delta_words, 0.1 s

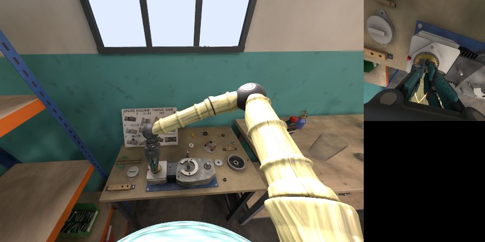R -160 646 401, 0 97 -26, 100 2 7, 9. Camera 1578, 0 61 79, 100 0 0

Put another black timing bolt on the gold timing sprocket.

R down 4 close 1
